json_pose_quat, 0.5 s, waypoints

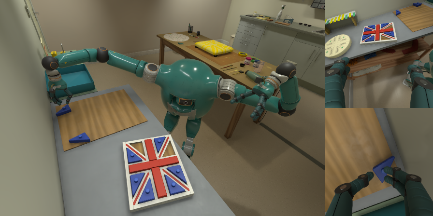R 448 -644 91, 5 0 -100, 49 -87 2, 22, tips 0 -20 145, 12 19 146, -12 19 146. L 312 308 251, 51 -53 -68, -82 -54 -20, 126, tips 0 75 145, 12 -74 147, -12 -74 147. Base. Camera 1001 138 709, -74 -23 -63, -34 94 5
{"right": {"position": [0.448, -0.644, 0.091], "rotation": [0.004, 0.966, 0.256, 0.024], "gripper": 0.022, "thumb": [0.000, -0.020, 0.145], "index": [0.012, 0.019, 0.146], "middle": [-0.012, 0.019, 0.146]}, "left": {"position": [0.312, 0.308, 0.251], "rotation": [0.105, 0.788, -0.466, 0.388], "gripper": 0.126, "thumb": [0.000, 0.075, 0.145], "index": [0.012, -0.074, 0.147], "middle": [-0.012, -0.074, 0.147]}, "base": [0.000, 0.000, 0.000]}

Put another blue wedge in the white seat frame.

{"right": {"position": [0.443, -0.662, 0.075], "rotation": [0.000, 0.967, 0.256, 0.006], "thumb": [0.000, -0.021, 0.146], "middle": [-0.012, 0.020, 0.146]}}
